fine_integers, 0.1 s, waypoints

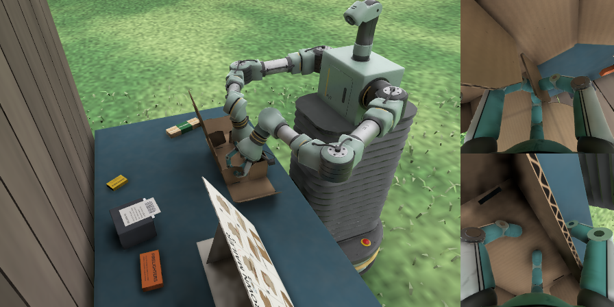R 466 -27 8, -21 3 -98, -47 88 12, 53, tips 0 -35 133, 30 18 136, -29 16 134. L 581 121 56, 57 -2 -82, 3 100 0, 1, tips 0 10 132, 5 -5 131, -6 -5 130. Base. Camera 866 1004 853, -24 -76 -61, -95 32 -3
46626,-2670,790,7303,-28524,-1160,5294,0,-3464,13293,3023,1779,13573,-2937,1649,13432,58059,12102,5594,395,25368,-162,75,0,1039,13163,486,-469,13074,-630,-490,13047,0,0,0

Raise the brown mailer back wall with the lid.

46755,-2855,-367,7122,-28335,-914,6951,0,-3488,13598,2979,1711,13573,-5619,1968,14069,57142,12279,-3,381,25290,-107,0,0,347,12685,-222,131,12382,266,112,12357,-48,-1,0
